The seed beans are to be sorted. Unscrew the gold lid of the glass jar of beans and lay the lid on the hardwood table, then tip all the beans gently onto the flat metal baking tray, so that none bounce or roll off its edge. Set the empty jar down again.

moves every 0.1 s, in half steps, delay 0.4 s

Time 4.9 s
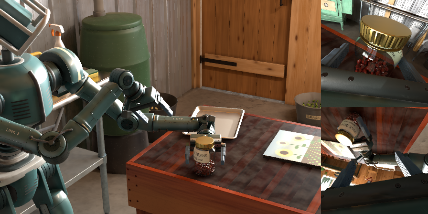C523 R490672645551579533416539537090e412666585 L530710635491521403400500509108e460694698

L500500500500500500460
L502500501500500500460
L502500501500500500490
L502500501500500500490
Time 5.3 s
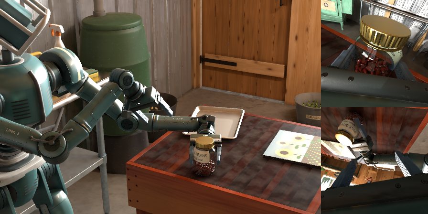C523 R490672645551579533416539537090e412666585 L530710635491521403400500509073e460694698

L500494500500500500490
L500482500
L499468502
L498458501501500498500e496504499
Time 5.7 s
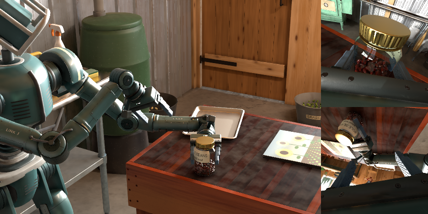C523 R490672645551579533416539537090e412666585 L530710635491521403400500509073e461694698

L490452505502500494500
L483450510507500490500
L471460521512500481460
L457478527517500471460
